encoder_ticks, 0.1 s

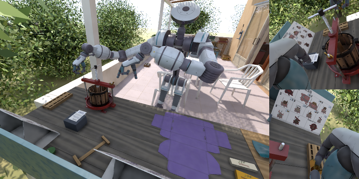R joints 50 55 -10 76 50 -73 1, 762 -673 276, 2 -3 -100, 99 -14 3, 3, tips 24 41 133, 27 73 135, 9 56 79. L joints 90 21 -74 102 58 -68 34, 675 -172 355, 6 -6 -100, -69 72 -8, 85, tips 22 14 152, 21 -129 153, 9 -55 93. Torso joints 543. Base. Camera 1373 371 743, -72 -48 -49, -57 82 4
2621,2668,1937,2911,2622,1219,2058,3,24,41,133,27,73,135,9,56,79,3075,2291,1210,3213,2712,1270,2434,85,22,14,152,21,-129,153,9,-55,93,543,0,0,2048

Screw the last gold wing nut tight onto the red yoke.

2666,2655,1924,2904,2686,1193,1956,0,25,46,130,28,66,132,9,56,79,3075,2291,1210,3213,2712,1271,2434,86,21,13,152,21,-129,153,9,-55,93,543,0,0,2048
